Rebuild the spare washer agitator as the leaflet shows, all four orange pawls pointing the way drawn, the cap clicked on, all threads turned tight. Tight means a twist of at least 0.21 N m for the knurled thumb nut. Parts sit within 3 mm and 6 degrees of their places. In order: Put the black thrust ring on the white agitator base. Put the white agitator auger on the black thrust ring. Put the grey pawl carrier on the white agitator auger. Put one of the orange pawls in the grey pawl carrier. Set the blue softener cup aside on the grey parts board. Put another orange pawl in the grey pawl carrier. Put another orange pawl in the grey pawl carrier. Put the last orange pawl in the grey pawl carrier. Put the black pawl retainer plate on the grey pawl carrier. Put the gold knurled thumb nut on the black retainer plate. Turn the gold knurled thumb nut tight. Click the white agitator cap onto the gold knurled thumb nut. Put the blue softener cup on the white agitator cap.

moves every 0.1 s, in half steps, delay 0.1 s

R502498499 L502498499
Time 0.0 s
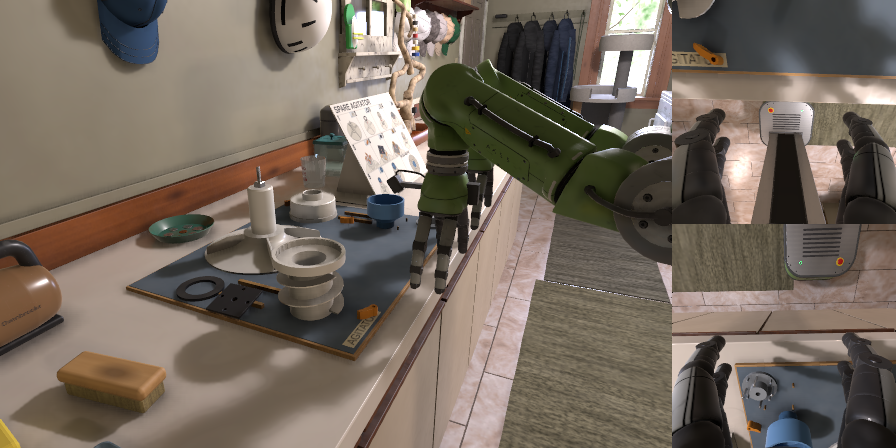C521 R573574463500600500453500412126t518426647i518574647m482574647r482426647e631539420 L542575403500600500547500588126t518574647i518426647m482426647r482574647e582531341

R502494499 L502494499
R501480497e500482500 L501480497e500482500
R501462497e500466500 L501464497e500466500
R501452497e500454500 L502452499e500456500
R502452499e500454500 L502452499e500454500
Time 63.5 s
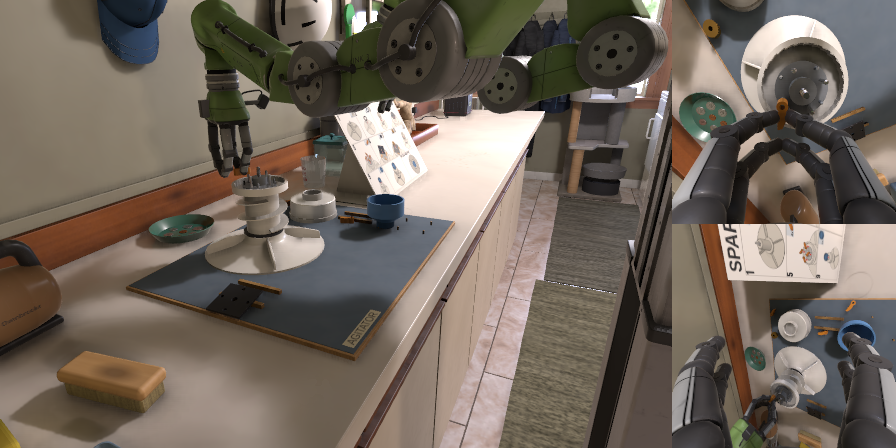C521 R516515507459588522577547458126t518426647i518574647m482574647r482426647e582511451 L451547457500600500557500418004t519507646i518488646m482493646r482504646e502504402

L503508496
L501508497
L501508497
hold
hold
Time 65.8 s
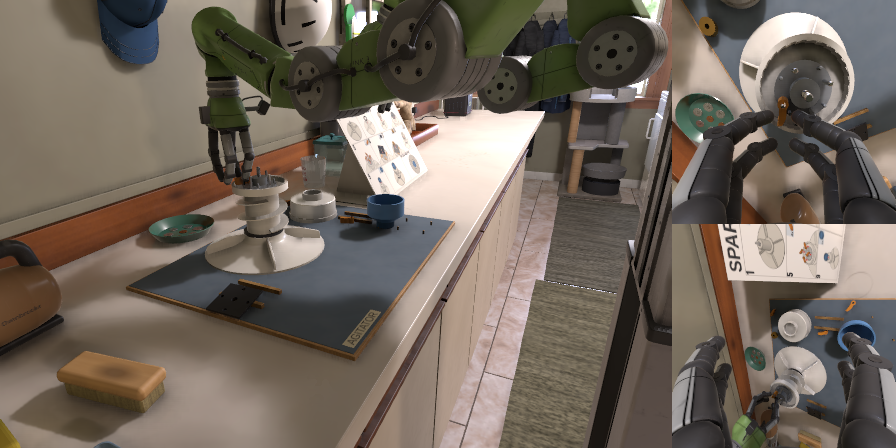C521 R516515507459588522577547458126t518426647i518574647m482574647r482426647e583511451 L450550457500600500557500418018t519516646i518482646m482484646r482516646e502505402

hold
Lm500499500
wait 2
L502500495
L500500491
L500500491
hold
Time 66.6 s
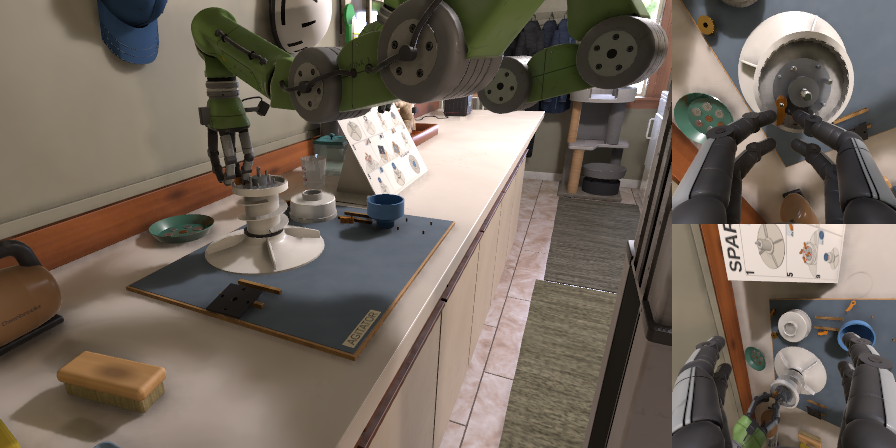C521 R516515507459588522577547458126t518426647i518574647m482574647r482426647e583511451 L450550456500600500556500417017t519516646i518484646m482484646r482516646e502505401

hold
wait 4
L501496497
L499492498
L499474498
L501458497
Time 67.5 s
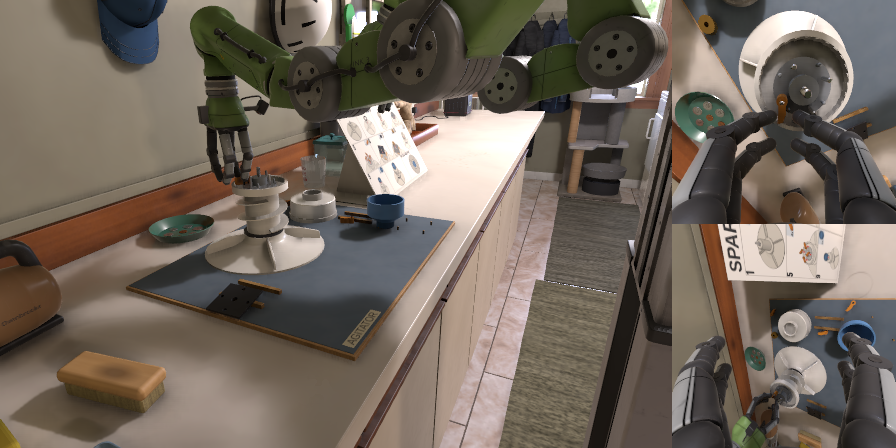C521 R516515507459588522577547458126t518426647i518574647m482574647r482426647e583511451 L450548457500600500557500418017t519516646i518484646m482484646r482516646e501504402

L501458497
L503466496
L503478496
hold
hold
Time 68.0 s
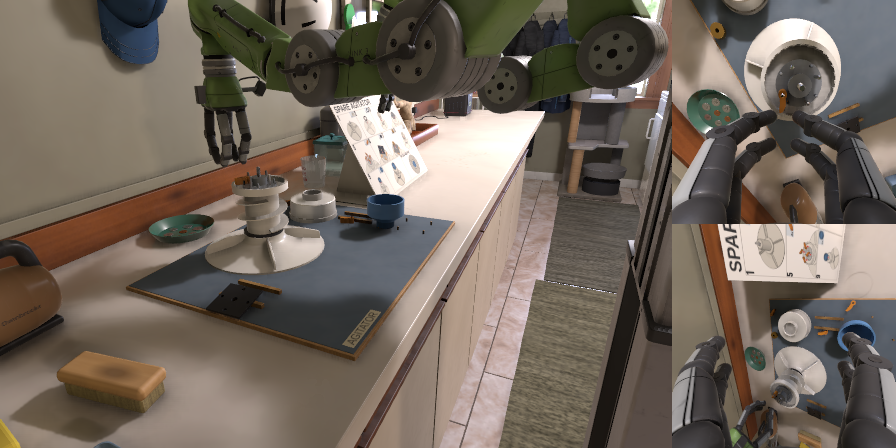C521 R516515507459588522577547458126t518426647i518574647m482574647r482426647e583511451 L450540457500600500557500418017t519516646i518484646m482484646r482516646e501500402

hold
R507516487495502496500t500505500i500495500m500495500r500505500 L501490477502524504500
R512536475492506489500t500511500i500489500m500489500r500511500e500516496 L501482452504548507500
R519554463490508485500t500512500i500489500m500489500r500511500e503528489 L501476427504562512500e527506445
R522566456487510484500t500509500i500489500m500489500r500511500e511528483 L500470411503572514500e532498433
R525578453486510483500t500506500i500496500m500496500r500504500 L500466402500578516500
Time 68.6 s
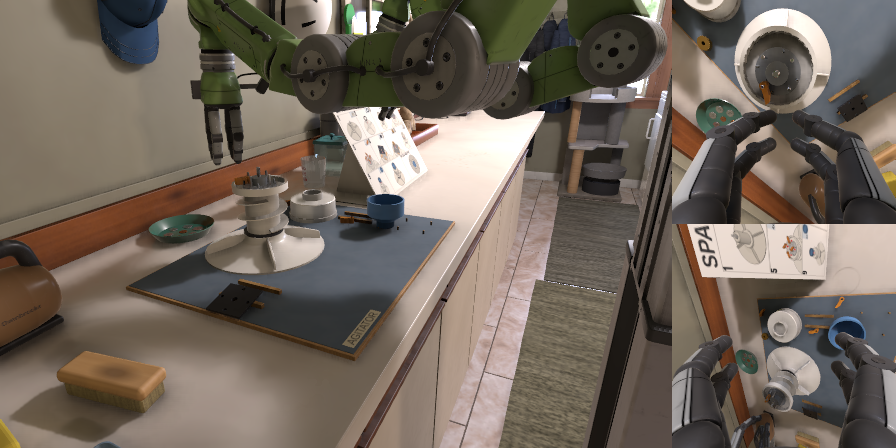C521 R519524502467593518579538451109t518438647i518562647m482562647r482437647e584515448 L449537446494600504523505403017t519516646i518484646m482484646r482516646e507502391

R525580453485510481500t500505500i500496500m500496500r500504500 L499464401496584518500
R524582455484512479500t500501500i500496500m500496500r500504500e514526483 L499466401494588519500
R523584458486512478500t500510501i500476500m500476500r500524500e509532488 L499468401491590521500
R522582461487512480500t500499500i500498500m500498500r500502500e509532488 L497466402488592525500
R521578464488512482500t500506500i500491500m500491500r500509500e511520487 L497464402487592530500
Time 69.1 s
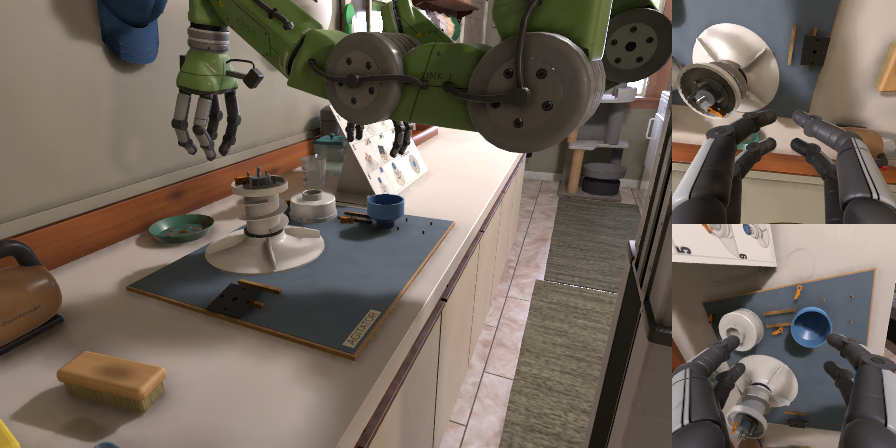C521 R526547490486599508578516439084t518447648i518547647m482547647r482453647e589523443 L449528420481597511446499416017t519516646i518484646m482484646r482516646e518503372

R517568468489510483500t500497499i500510499m500510499r500490499e509506491 L501466402484590534500
R513558477491508484500t500498499i500507499m500507499r500493499e504498495 L502466399482588535500
R508544489494506489500 L501466402479584532500
R503530496497504495500 L498470408474578532500
R500516500e500498500 L498474420473572530500
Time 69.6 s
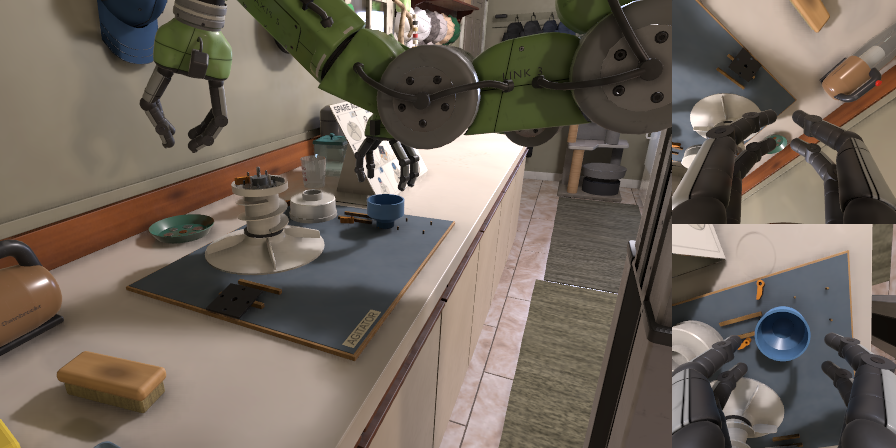C521 R529563484500600500574501432095t518444647i518555647m482555647r482445647e590525442 L448518394464591520407467482017t519516646i518484646m482484646r482516646e529508359

L499478435473568526500
R502500499 L501482452475560520500
R504500498 L503488467477550512500
L501492481485530506500
L500496491
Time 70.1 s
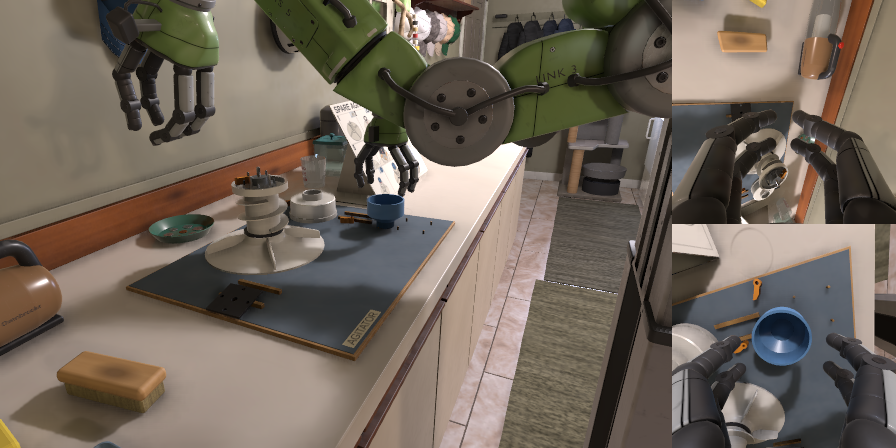C521 R529564483500600500573500432095t518444646i518555647m482555647r482445647e590524442 L447514380458588522421453540017t519516646i518484646m482484646r482516646e530509355

hold
Le469528505
Le469528505
Le469528505
hold
hold
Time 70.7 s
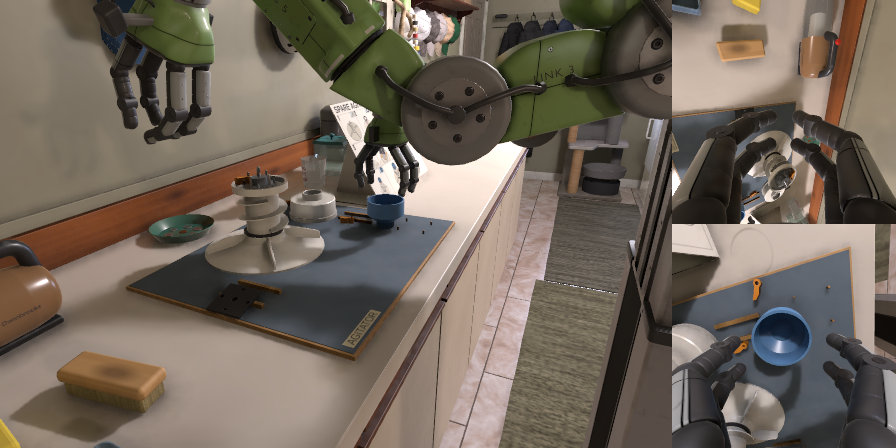C521 R529564484500600500573500432095t518444646i518555647m482555647r482445647e590524442 L447514380459588522422453542017t519516646i518484646m482484646r482516646e530509355

R502498499 L503498501
hold
L503500501
hold
Le469528505
hold
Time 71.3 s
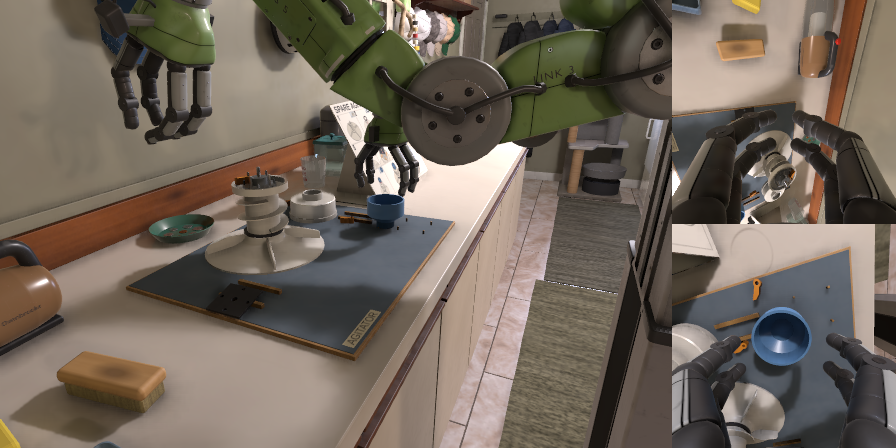C521 R529564484500600500573500432095t518444646i518555647m482555647r482445647e590524442 L447514380459588522422453542017t519516646i518484646m482484646r482516646e530509355

R504498503 L504494498
R504504507
R505516509 L502496499
R503526505
R503532501
R502538499500500500500
